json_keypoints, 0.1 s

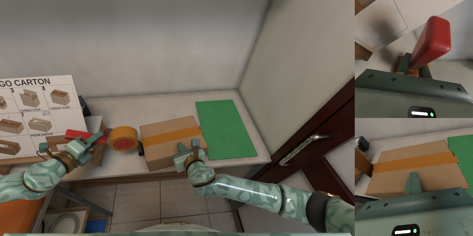R 425 -11 119, 82 32 -47, 36 -93 0, 0. L 420 297 194, 88 -32 -36, 14 -55 83, 23. Base. Head 0 50. Camera 103 2 688, 64 0 -77, 0 -100 0
{"right": {"points": [326.7, -48.8, 175.7, 421.6, -1.3, 118.9, 428.9, -20.0, 118.9]}, "left": {"points": [315.3, 335.8, 237.0, 423.4, 285.6, 211.5, 417.3, 309.2, 175.7]}, "base": [0.0, 0.0, 0.000], "head": [-0.001, 0.879]}

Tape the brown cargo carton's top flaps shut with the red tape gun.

{"right": {"points": [327.6, -50.1, 170.7, 421.5, -3.0, 111.7, 428.7, -21.7, 111.8]}, "left": {"points": [324.7, 305.1, 265.2, 429.4, 264.7, 221.5, 426.1, 277.4, 206.5]}, "base": [-0.1, 0.0, 0.000]}
